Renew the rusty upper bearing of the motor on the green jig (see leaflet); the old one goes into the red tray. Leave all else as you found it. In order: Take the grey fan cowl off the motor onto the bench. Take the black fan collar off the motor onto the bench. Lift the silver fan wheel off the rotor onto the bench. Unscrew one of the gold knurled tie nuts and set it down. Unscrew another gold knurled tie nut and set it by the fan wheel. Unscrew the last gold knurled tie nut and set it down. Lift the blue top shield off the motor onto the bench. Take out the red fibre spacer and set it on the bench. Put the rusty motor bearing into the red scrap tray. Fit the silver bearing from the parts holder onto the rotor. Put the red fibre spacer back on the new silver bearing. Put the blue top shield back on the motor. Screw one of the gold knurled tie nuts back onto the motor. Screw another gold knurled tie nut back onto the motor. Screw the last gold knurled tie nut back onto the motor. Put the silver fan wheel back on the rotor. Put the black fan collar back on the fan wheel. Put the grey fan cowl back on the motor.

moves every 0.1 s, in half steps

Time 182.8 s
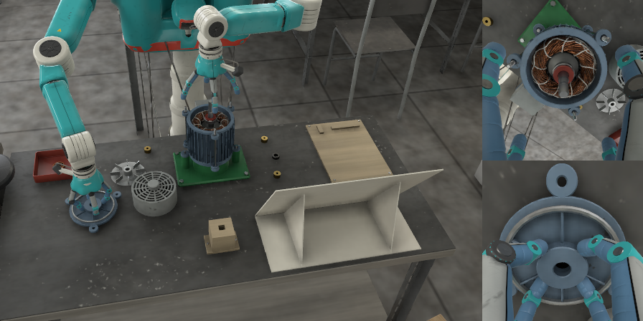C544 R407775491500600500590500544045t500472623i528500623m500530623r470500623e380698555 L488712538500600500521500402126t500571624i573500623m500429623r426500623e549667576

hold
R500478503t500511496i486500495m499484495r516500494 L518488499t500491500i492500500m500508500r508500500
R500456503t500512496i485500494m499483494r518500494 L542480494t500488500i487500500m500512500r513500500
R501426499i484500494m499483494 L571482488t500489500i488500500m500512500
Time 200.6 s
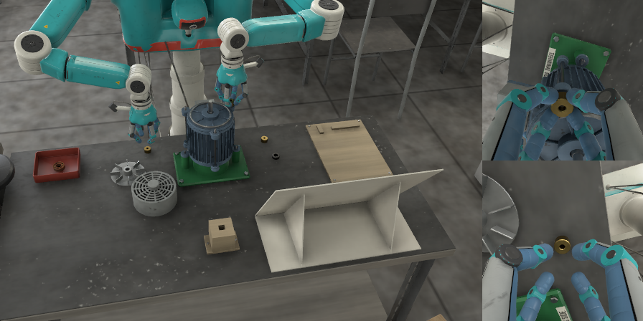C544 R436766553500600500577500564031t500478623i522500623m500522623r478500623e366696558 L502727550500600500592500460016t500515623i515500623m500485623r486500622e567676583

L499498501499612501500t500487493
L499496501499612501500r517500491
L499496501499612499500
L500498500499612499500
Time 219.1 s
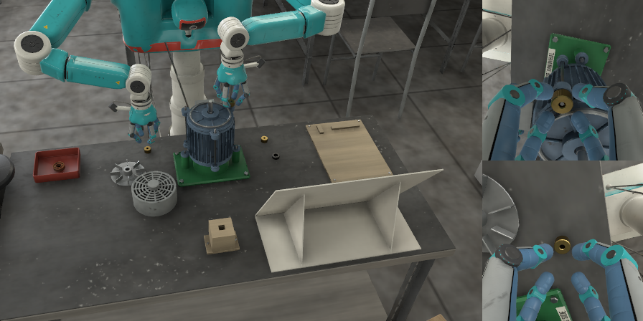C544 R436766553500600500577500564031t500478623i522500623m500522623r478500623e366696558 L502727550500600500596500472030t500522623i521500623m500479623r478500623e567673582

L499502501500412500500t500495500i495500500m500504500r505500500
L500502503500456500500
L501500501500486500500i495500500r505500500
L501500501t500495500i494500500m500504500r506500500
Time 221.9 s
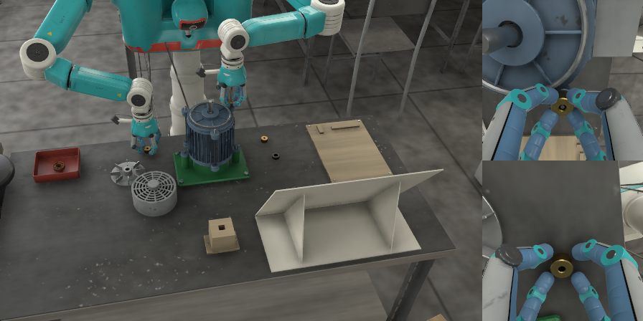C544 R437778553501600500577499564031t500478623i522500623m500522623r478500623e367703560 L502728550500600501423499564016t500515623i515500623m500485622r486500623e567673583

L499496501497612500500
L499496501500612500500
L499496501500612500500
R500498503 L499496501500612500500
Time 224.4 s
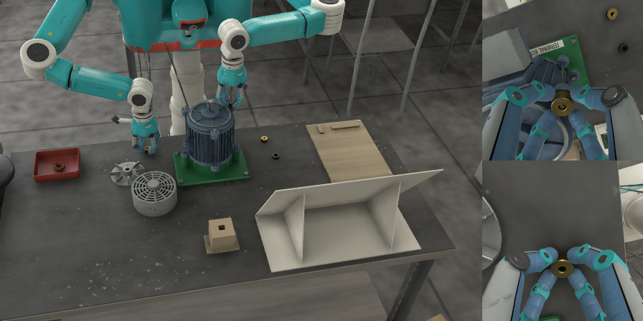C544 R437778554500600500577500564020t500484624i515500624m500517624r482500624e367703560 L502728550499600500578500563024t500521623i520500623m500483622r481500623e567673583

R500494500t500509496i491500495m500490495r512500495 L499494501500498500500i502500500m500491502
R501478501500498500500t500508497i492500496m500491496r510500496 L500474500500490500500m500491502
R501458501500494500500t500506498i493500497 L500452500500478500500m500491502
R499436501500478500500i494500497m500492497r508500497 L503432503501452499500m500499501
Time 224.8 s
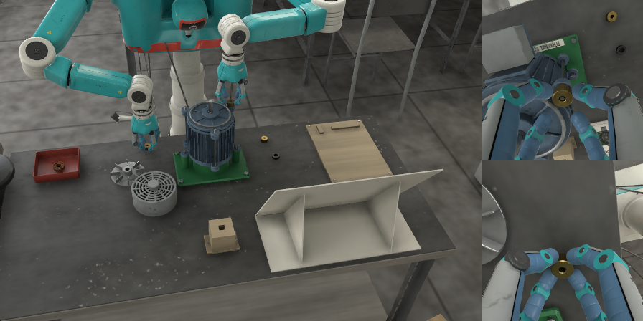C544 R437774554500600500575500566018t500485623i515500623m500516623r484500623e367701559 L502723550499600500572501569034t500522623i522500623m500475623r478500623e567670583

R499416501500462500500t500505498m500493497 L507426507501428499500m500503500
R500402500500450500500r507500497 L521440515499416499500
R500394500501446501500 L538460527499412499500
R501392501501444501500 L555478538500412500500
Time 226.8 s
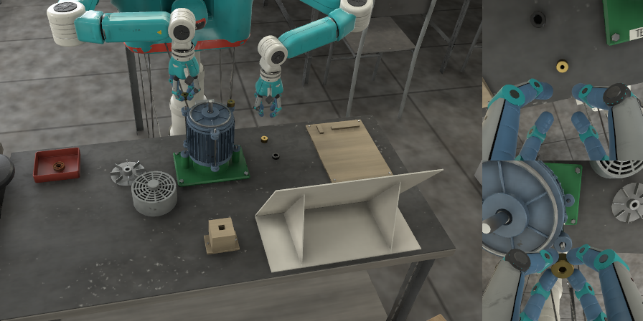C544 R470717544500600500414500552018t500485623i515500623m500516623r484500623e398667549 L531752569500600501432500426031t500522623i522500623m500477623r478500623e593682604

L499576501500416500500
R499498501500500500500 L499562504500432500500
L499542501497452500500
L500520500497476500500
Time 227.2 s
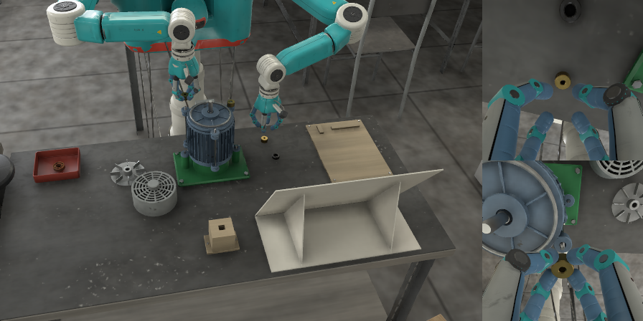C544 R470717544500600500415500552018t500485623i515500623m500516623r484500623e397667549 L531765569500600501473501404031t500522623i522500623m500477623r478500623e591692605

L499504501500492500500
hold
hold
R500516503500488500500 L501496501
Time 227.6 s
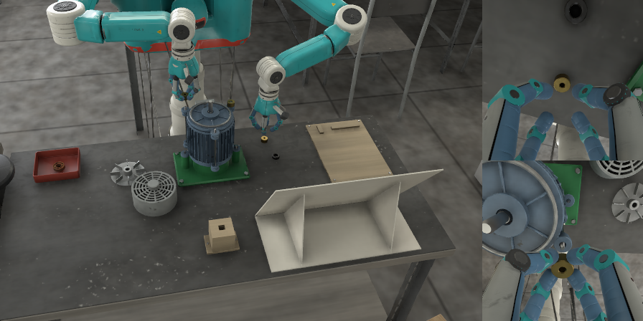C544 R470717544500600500415500552018t500485623i515500623m500516623r484500623e397667549 L531767569500600500480500402031t500522623i522500623m500477623r478500623e591693605

R500532503500480500500
R500534503500484500500
R499524501500492500500
R499518501
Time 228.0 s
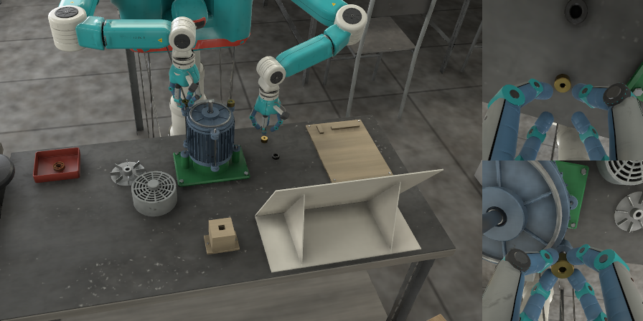C544 R470724544500600500409500542018t500485623i515500623m500516623r484500623e397671549 L531767569500600500480500402031t500522623i522500623m500477623r478500623e591693605

R500516503
hold
R499500501
hold
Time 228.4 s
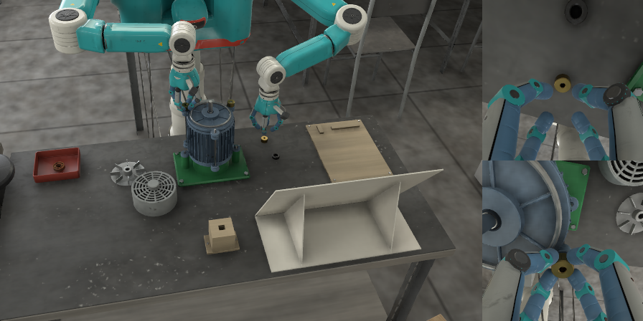C544 R470726544500600500409500542018t500485623i515500623m500516623r484500623e397672549 L531767569500600500480500402031t500522623i522500623m500477623r478500623e591693605

Rt500505498i495500498m499494498r507500497
Rm499494498
R500498503500508500500t500506497i493500497m499492496r509500496
R500498503500544500500t500507496i491500496m499490495r510500495
R499498501500584500500m499490495
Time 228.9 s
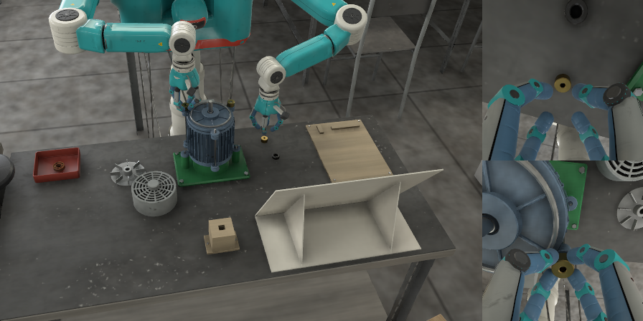C544 R470726544500600500416500554017t500485623i515500623m500516623r484500623e397673549 L531767569500600500480500402031t500522623i522500623m500477623r478500623e591693605

R499498501500604500500t500508496i490500495m499489495r511500495
R500498503500606500500m499490495
R500498503499606501500
R500498503499608501500e500496500
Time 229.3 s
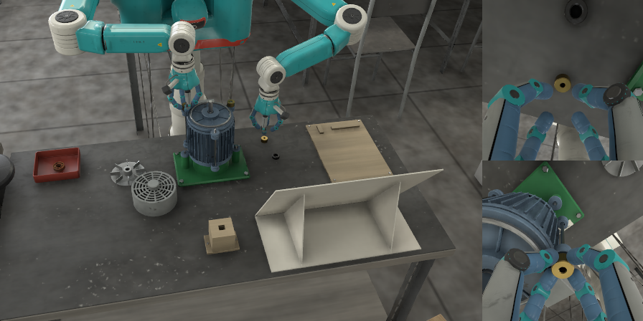C544 R469726544500600500478500598017t500485623i515500623m500516623r484500623e397674549 L531767569500600500480500402031t500522623i522500623m500477623r478500623e591693605

R501498501500608500500
R501498501500608500500t500507497i491500496m499491496r510500495
R501498501500608500500
R501498501500608500500t500509496i489500495m499489495r511500495
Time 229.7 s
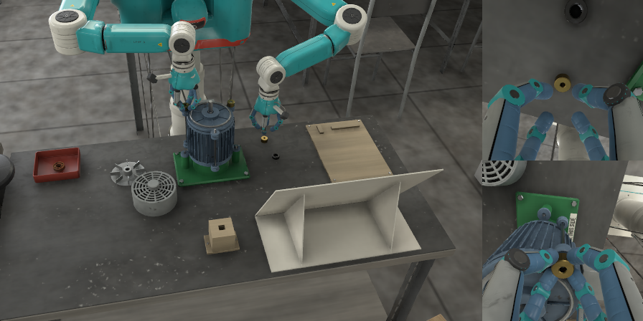C544 R469726544500600500555500584018t500485623i515500623m500516623r484500623e397674549 L531767569500600500480500402031t500522623i522500623m500477623r478500623e591693605

R501498501500608500500i487500494m499487494r513500494e500498500
R501498501500606500500t500510495i487500493
R501498501500606500500
R500498500500608500500
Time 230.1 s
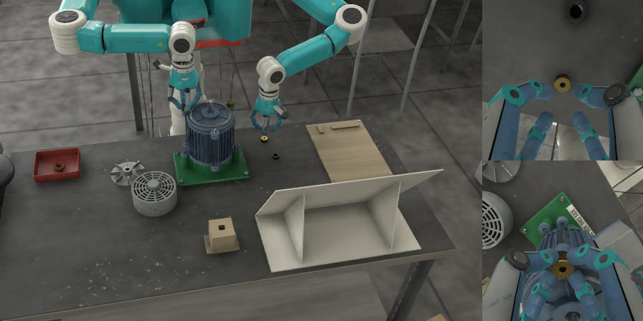C544 R469726544500600500598500520017t500485623i515500623m500516623r484500623e397674549 L531767569500600500480500402031t500522623i522500623m500477623r478500623e591693605

R500498500499608501500
R500498500499608501500
R500498500500608500500e497498500
R500498500500608500500
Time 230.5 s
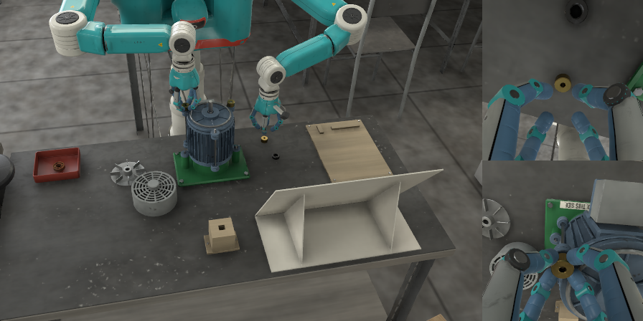C544 R470726544500600500582500443017t500485623i515500623m500515623r484500623e397674549 L531767569500600500480500402031t500522623i522500623m500477623r478500623e591693605

R500498500500608500500
R500498500500608500500
R500498500500606500500
R500498500499606501500e500498500
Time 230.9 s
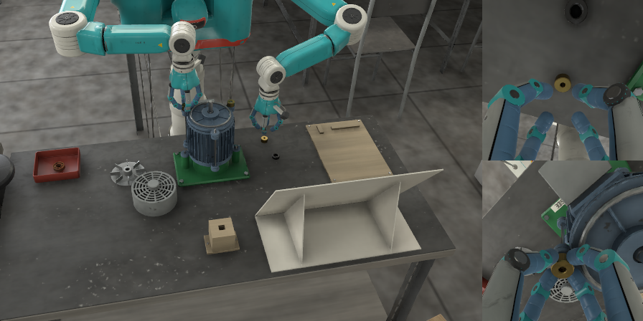C544 R470726544500600501517501401017t500485623i515500623m500515623r484500623e397675549 L531767569500600500480500402031t500522623i522500623m500477623r478500623e591693605

R500498500499608501500
R500498500500608500500
R499498501499608499500
R499498501499608499500
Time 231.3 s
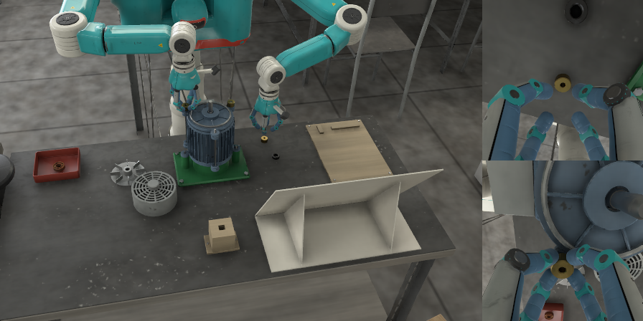C544 R470726544500600500441500419017t500485623i515500622m500516623r484500623e397675549 L531767569500600500480500402031t500522623i522500623m500477623r478500623e591693605

R499498501500608500500t500508496i490500495m500489495r512500494e500500500
R499498501500600500500t500505498i494500498m500493498r508500497
R499496501500562500500t500502499i498500499m500498499r503500499
R499496501500514500500t500499500i501500500m500501500r499500500
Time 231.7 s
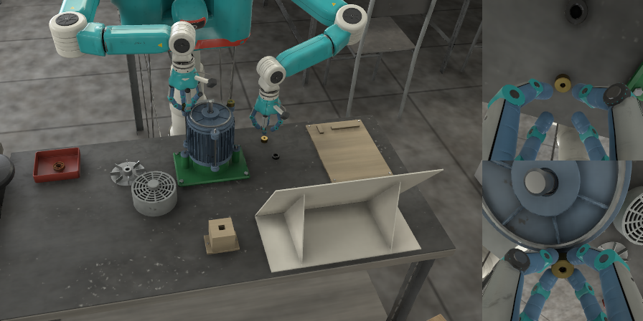C544 R470726544500600500405500470018t500485623i515500623m500516623r484500623e397675549 L531767569500600500480500402031t500522623i522500623m500477623r478500623e591693605

R499496501500458500500t500498500i502500500m500502500r498500500
R499494501500416500500t500497500i503500500m500503500r497500500
R500494503500398500500t500496500i504500500m500504500r496500500
R501494501500394500500t500495500i504500500m500504500r496500500
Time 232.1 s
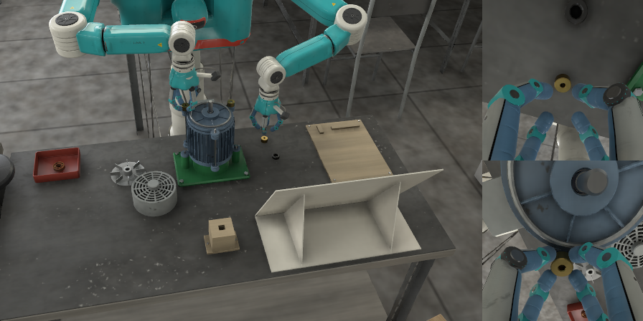C544 R469726544500600500429500430024t500481624i518500623m500519623r481500624e397675549 L531767569500600500480500402031t500522623i522500623m500477623r478500623e591693605

R501494501500394500500t500497500e497490500
R500496503500394500500i503500500
R500496503500394500500
R499498501500394500500
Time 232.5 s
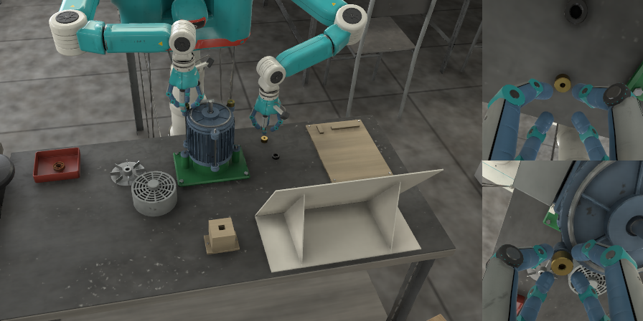C544 R470725544500600500500500400030t500478624i521500623m500522623r478500624e398674549 L531767569500600500480500402031t500522623i522500623m500477623r478500623e591693605

R499498501500394500500
R499498501500394500500
R500496503500394500500
R500496503500394500500
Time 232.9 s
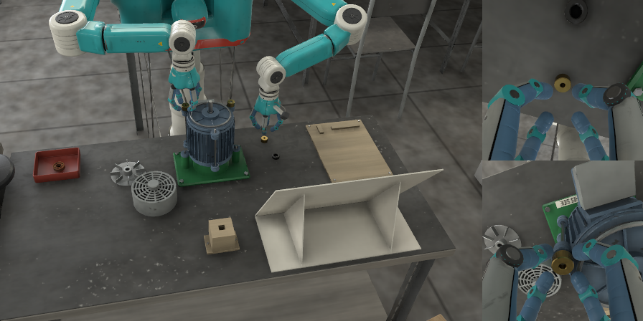C544 R470725544500600500571500429030t500478624i522500623m500522623r478500624e397674549 L531767569500600500480500402031t500522623i522500623m500477623r478500623e591693605

R500498503500394500500e500496500
R500498500500394500500
R500496500500394500500
R499496501500394500500
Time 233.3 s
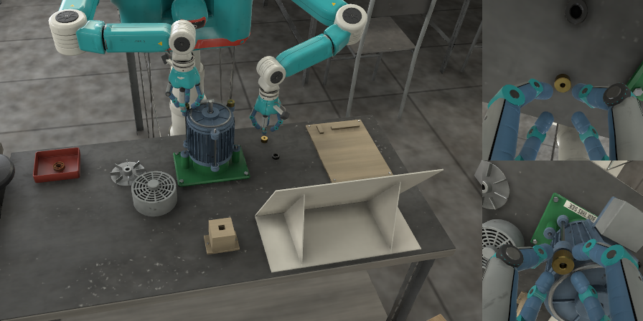C544 R470725544500600500600500500030t500478624i522500623m500522623r478500624e397674549 L531767569500600500480500402031t500522623i522500623m500477623r478500623e591693605

R500498503500394500500
R500498503500394500500
R500498503500394500500e497494500
R499496501500394500500
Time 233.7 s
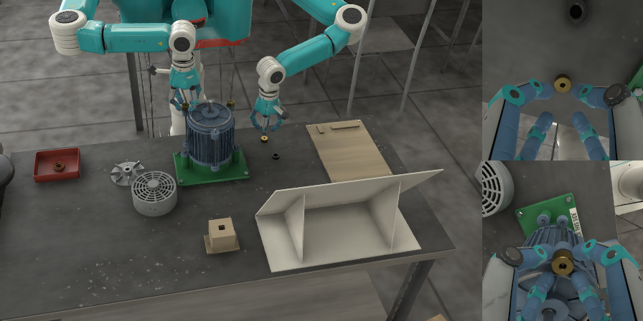C544 R470725544500600500570500571030t500478624i522500623m500522623r478500624e397673549 L531767569500600500480500402031t500522623i522500623m500477623r478500623e591693605

R499496501500394500500
R500496500500394500500
R501498501500394500500
R500498503500394500500
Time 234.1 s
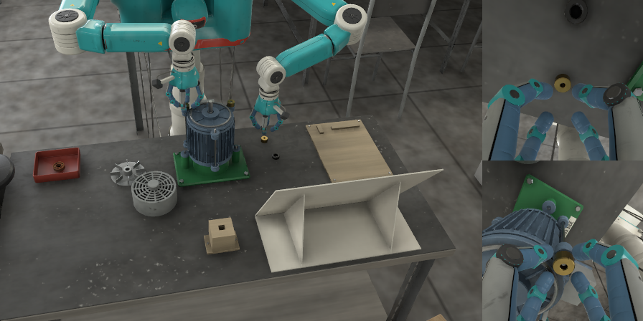C544 R470725544500600500499500600030t500478624i522500623m500522623r478500624e397673549 L531767569500600500480500402031t500522623i522500623m500477623r478500623e591693605

R499498501500394500500
R499498501500400500500t500505500i496500501m500495500r505500500
R499500501500436500500t500506500r506500500
R500502503500476500500t500506500i495500500m500494500
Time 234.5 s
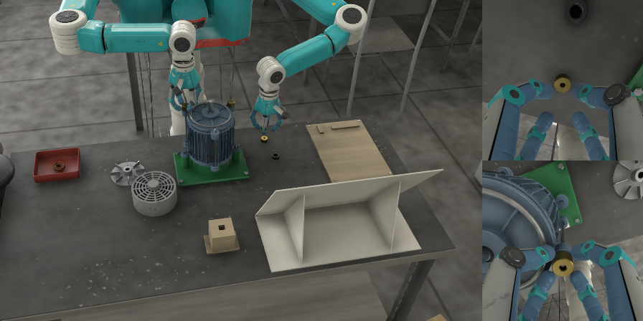C544 R470726544500600500437500578024t500482624i520500624m500519624r481500624e397674549 L531767569500600500480500402031t500522623i522500623m500477623r478500623e591693605

R500502503t500506500i493500500m500494500r506500500
Ri493500499m500499499r506500499
Rt500500499r501500499
Rt500504497i495500497m500494497r506500497
Rt500508496i491500495m500488495r511500495
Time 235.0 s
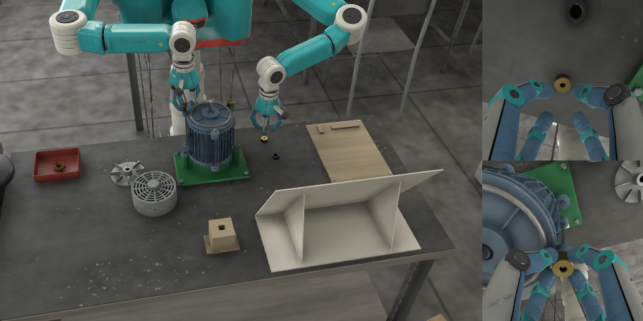C544 R470726544500600500436500577020t500485623i516500624m500517623r483500624e398674549 L531767569500600500480500402031t500522623i522500623m500477623r478500623e591693605

Rt500511495i487500493m500484493r516500493
R500498503500506500500t500513494i483500491m500482491r518500490
R500498503500546500500t500518490i476500485m500475485r525500484e497496500
R499498501500588500500t500519489i475500484m500474484r526500483
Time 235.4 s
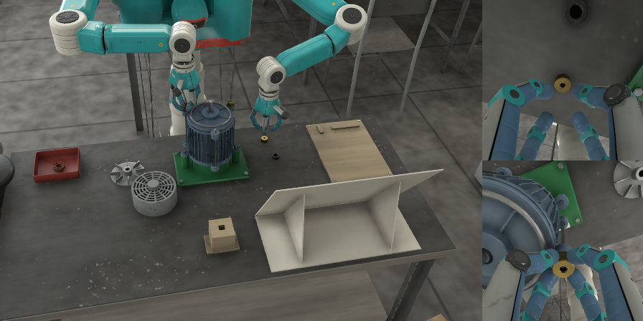C544 R470726544500600500447499585016t500486623i515500623m500516623r485500623e398674549 L531767569500600500480500402031t500522623i522500623m500477623r478500623e591693605

R499496501500608500500i475500484m500474484
R500496503499612501500
R500496503499612501500e497498500
R500496503500612500500
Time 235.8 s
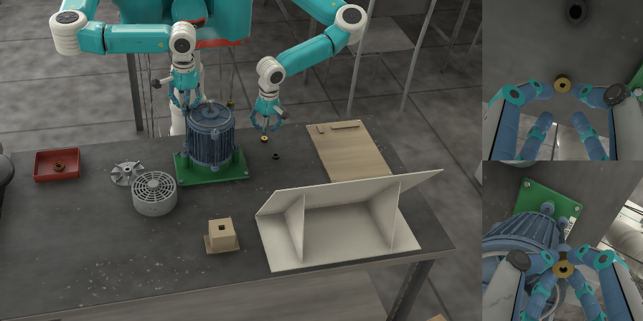C544 R469726544500600500526500597016t500486623i515500623m500515623r485500623e397674549 L531767569500600500480500402031t500522623i522500623m500477623r478500623e591693605

R500496503500612500500
R501496501500612500500
R501496501499612501500
R501496501499612501500e500496500
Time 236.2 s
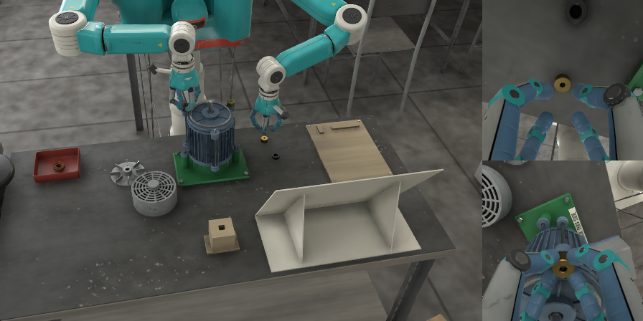C544 R469726544500600500589500546016t500486623i515500623m500515623r485500623e397675549 L531767569500600500480500402031t500522623i522500623m500477623r478500623e591693605

R501496501500612500500
R501496501499612499500
R501496501499614499500
R501496501500614500500
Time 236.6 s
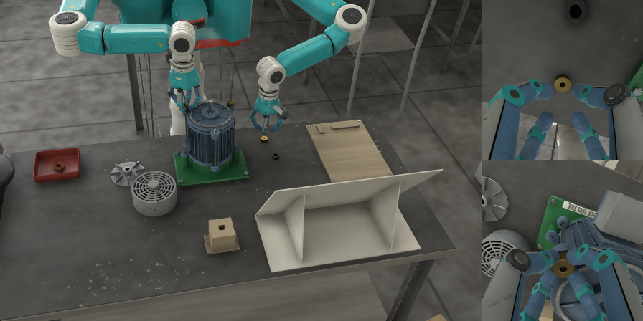C544 R469726544500600500594500465016t500486623i515500623m500515623r485500623e397675549 L531767569500600500480500402031t500522623i522500623m500477623r478500623e591693605

R500496500500612500500e500498500
R500496500500612500500
R500496500500612500500
R500496500500612500500
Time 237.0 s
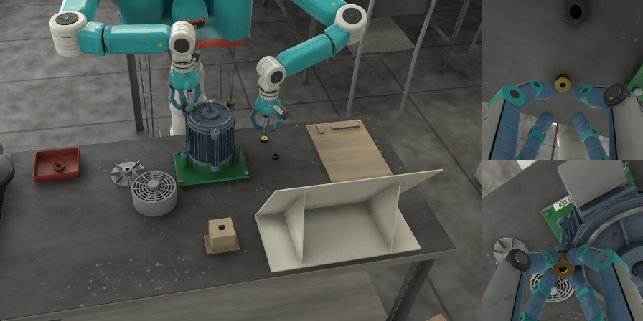C544 R469726544500600501537501407016t500486623i515500623m500515623r485500623e397675549 L531767569500600500480500402031t500522623i522500623m500477623r478500623e591693605

R500496500499612501500e500498500
R500496500499612501500
R500496500500614500500
R500496500499606499500t500514493i480500489m500480490r520500489
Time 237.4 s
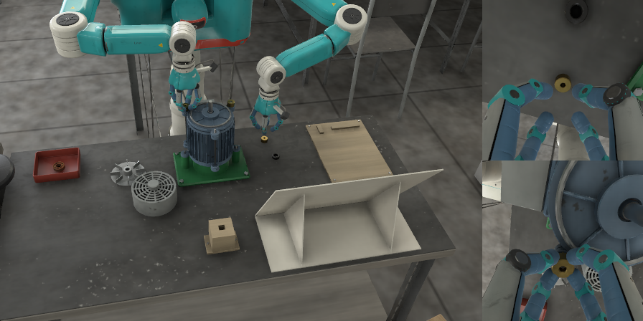C544 R470726544500600501456501410016t500486623i515500623m500515623r485500623e397676549 L531767569500600500480500402031t500522623i522500623m500477623r478500623e591693605

R500496500499564501500t500505498i493500497m500493497r507500497
R500494500500514500500t500499500i501500500m500501500r499500500
R499494501500456500500t500498500i502500500m500502500r498500500
R499494501500412500500t500497499i503500499m500503499r498500499
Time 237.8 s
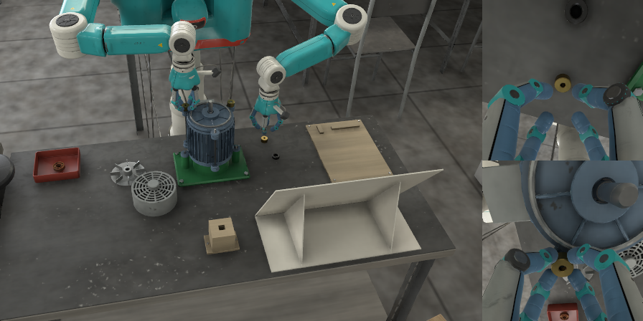C544 R470726544500600500444500417020t500484624i516500623m500517623r483500624e397676549 L531767569500600500480500402031t500522623i522500623m500477623r478500623e591693605

R499494501500392500500t500497499i504500499m500504499r497500499e500492500
R499494501500388500500t500495499i505500500m500505500r495500499
R499496501500388500500r496500500
R500498503500388500500
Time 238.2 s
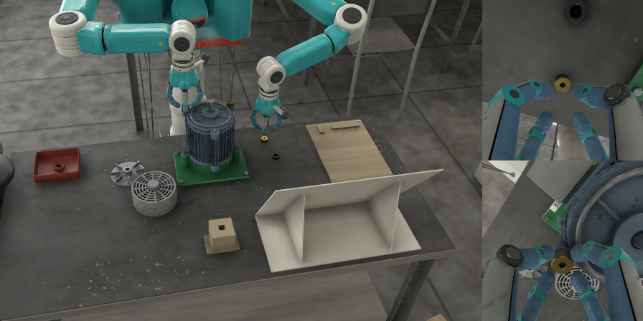C544 R469725544500600500521500402029t500479623i521500623m500521623r479500623e397675549 L531767569500600500480500402031t500522623i522500623m500477623r478500623e591692605

R500498503500388500500m500501500
R500498503500388500500
R500496503500390500500e501492499
R500496503500390500500
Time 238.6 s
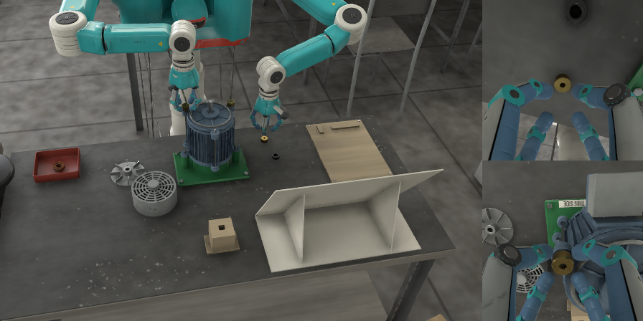C544 R470725544500600500586500450031t500478623i522500623m500522623r478500623e397674549 L531767569500600500480500402031t500522623i522500623m500477623r478500623e591693605

R499496501501388499500
R499496501501388499500
R499498501500388500500
R501498501500388500500e506494500
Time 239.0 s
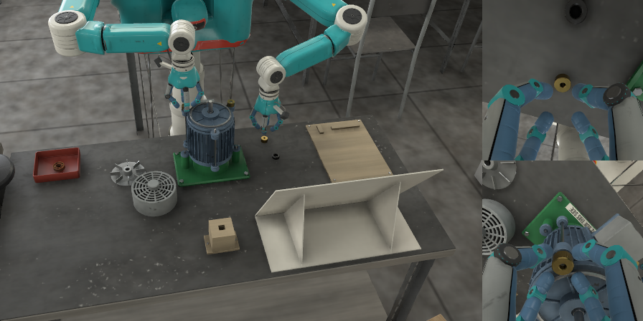C544 R469725544500600500595500530031t500478623i522500623m500522623r478500623e397674549 L531767569500600500480500402031t500522623i522500623m500477623r478500623e591693605

R501498501500388500500
R499498501500388500500
R497498503500388500500
R500496503499390499500
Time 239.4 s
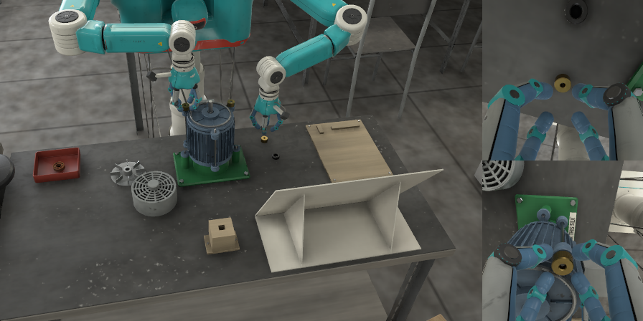C544 R469725544500600501542500591031t500478623i522500623m500522623r478500623e397674549 L531767569500600500480500402031t500522623i522500623m500477623r478500623e591693605

R500496503499390499500
R499498501500388500500e500494500
R499500501500388500500
R499500501500396500500t500503500i496500500m500496500r504500500
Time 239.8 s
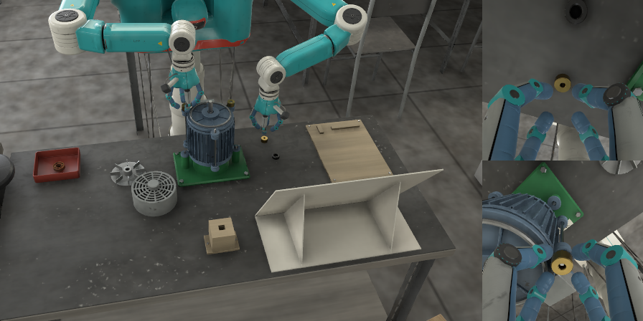C544 R469726544500600500462500592031t500478623i522500623m500522623r478500623e397673549 L531767569500600500480500402031t500522623i522500623m500477623r478500623e591693605

R500500503500434500500t500504500i495500500
R501500501500474500500t500504500m500496500r505500500
Rt500504500i495500500m500495500r505500500
Rt500504500i495500500r505500500
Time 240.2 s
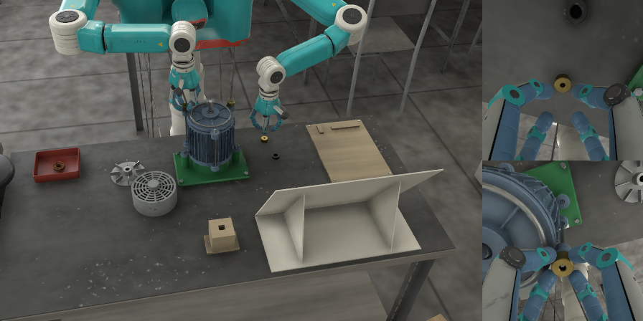C544 R470726544500600500436500577022t500483623i517500623m500518623r483500623e397674549 L531767569500600500480500402031t500522623i522500623m500477623r478500623e591693605

Ri495500500m500495500r505500500
Rt500500499i498500499m500499499r502500499
R499500501500508500500t500506497i488500494m500489495r512500494
R499500501500546500500t500513493i479500487m500480488r520500488
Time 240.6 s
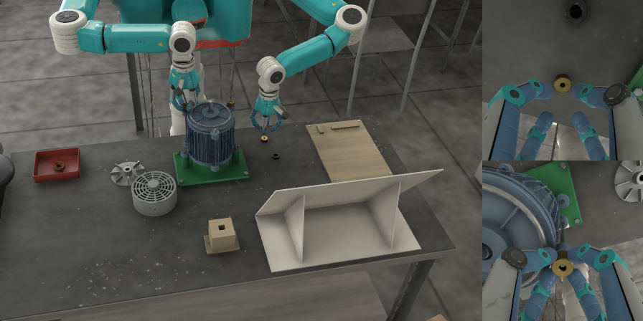C544 R470726544500600500438500578019t500484622i516500624m500516623r484500623e397674549 L531767569500600500480500402031t500522623i522500623m500477623r478500623e591693605

R500498503500588500500t500517490i474500483m500475484r525500483
R500498503500608500500t500516491m500477485r525500484
R500496503500610500500e500496500
R500496503499612501500
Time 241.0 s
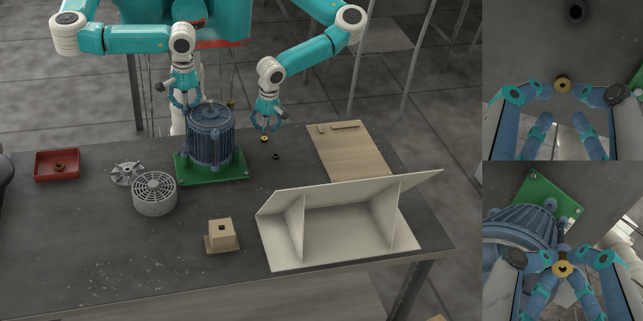C544 R470726544500600501505499600016t500485622i515500623m500515622r485500622e397674549 L531767569500600500480500402031t500522623i522500623m500477623r478500623e591693605

R499496501499612501500m500478486
R499496501500612500500
R499496501500612500500
R499496501500612500500
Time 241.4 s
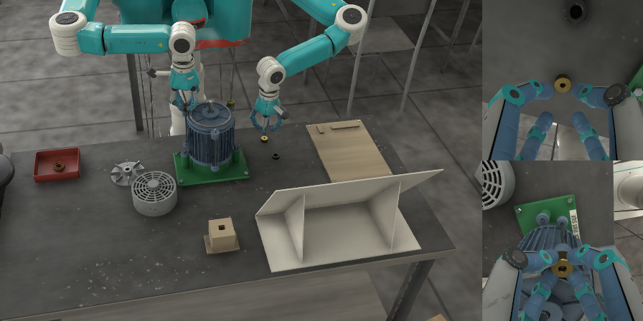C544 R470726544500600500577500564016t500485622i515500623m500515622r485500622e397675549 L531767569500600500480500402031t500522623i522500623m500477623r478500623e591693605

R500496503500614500500e497496500
R500496503500614500500
R499496501499612501500
R499496501500612500500
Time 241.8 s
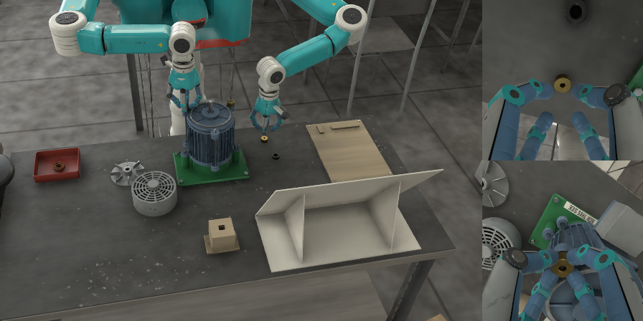C544 R470726544500600500599500485016t500485622i515500623m500515622r485500622e397675549 L531767569500600500480500402031t500522623i522500623m500477623r478500623e591693605

R500496503500612500500
R500496503500612500500
R500496503500612500500e497498500
R500496503500612500500
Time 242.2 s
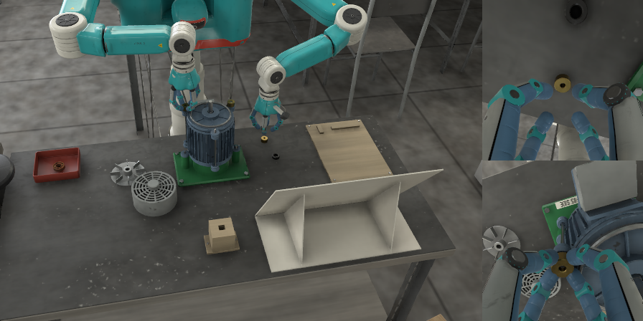C544 R470726544500600500555500417016t500485622i515500623m500515622r485500622e397675549 L531767569500600500480500402031t500522623i522500623m500477623r478500623e591693605

R500496503500612500500
R500496503500612500500
R500496503499612501500
R500496503499612501500
